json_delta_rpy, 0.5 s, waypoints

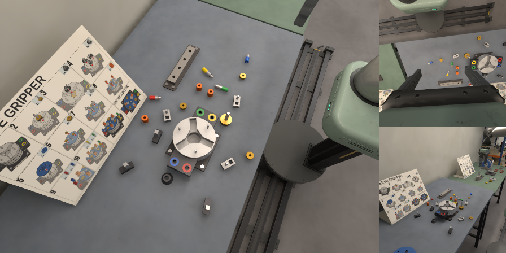R 385 151 355, 0 0 -100, 0 100 0, 110. Base. Camera 417 671 686, 18 -35 -92, -89 -46 1

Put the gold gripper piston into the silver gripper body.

{"arm": {"position": {"x": 0.0, "y": 1.0, "z": -0.1}, "rotation": {"roll": -0.1, "pitch": 0.0, "yaw": 0.0}}, "base": {"forward": -2.3, "left": 94.9, "turn_left": -9.4}}
